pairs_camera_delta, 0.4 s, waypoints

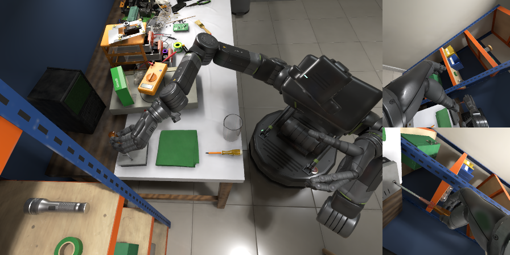R -231 41 673, -97 17 19, 7 90 -42, 15, tips 15 30 124, 21 59 125, 4 60 124, -12 59 121, -28 57 110. L 285 68 497, -98 -18 13, 21 -89 41, 96, tips 15 12 123, 21 -106 124, 4 -106 125, -13 -107 122, -28 -104 102. Camera 1530, -7 -51 -86

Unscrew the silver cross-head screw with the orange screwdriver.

R: position x=-1 y=+2 z=-1 rotation rx=+1.0 ry=+7.9 rz=+13.2 grip=-15 thumb thumb_x=+4 thumb_y=+43 thumb_z=-22 index index_x=-2 index_y=-30 index_z=-16 middle middle_x=+0 middle_y=-9 middle_z=-4 ring ring_x=+0 ring_y=-4 ring_z=-1 | L: position x=+0 y=+0 z=+0
